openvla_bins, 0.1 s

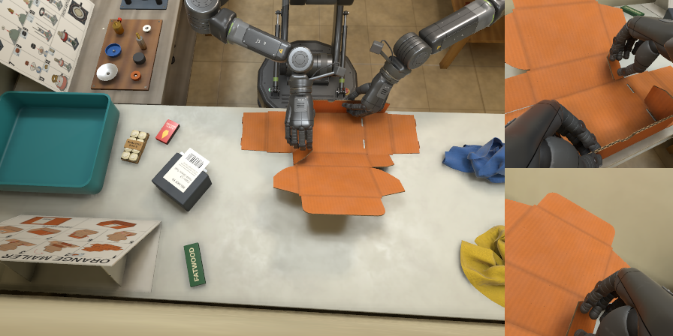R 158 -78 973, 16 67 73, -16 75 -65, 20, tips 15 30 125, 21 64 126, 4 64 125, -12 64 122, -28 67 109. L 287 -194 1023, -50 5 86, 14 -98 13, 0, tips 16 -39 124, 21 -51 125, 5 -52 125, -12 -52 121, -27 -50 109. Base. Camera 1709, -4 -38 -93

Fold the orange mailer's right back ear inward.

127 106 126 140 134 110 53 128 128 128 128 128 128 128 128 128 128 128 128 128 128 128 128 128 128 128 128 128 0 128 128 128 128 128 128 128 128 128 128 128 128 128 128 128 128 128 128
